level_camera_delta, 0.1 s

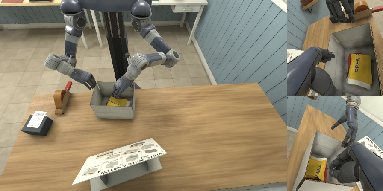R -291 698 532, 30 95 3, 91 -28 -30, 0, tips 15 40 125, 21 51 126, 4 50 125, -13 51 122, -28 53 109. L -103 697 486, 3 100 9, 88 -7 46, 96, tips 15 12 123, 21 -105 124, 4 -107 125, -12 -107 122, -28 -103 103. Base. Camera 1745, 3 84 54, 100 -3 0

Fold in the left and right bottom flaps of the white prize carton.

R488505503496493495500t501513494i499491496m501496498r500501500l500500500 L503504498499511501500t500500500i500500500m500500500r500500500l500499500 B500500500
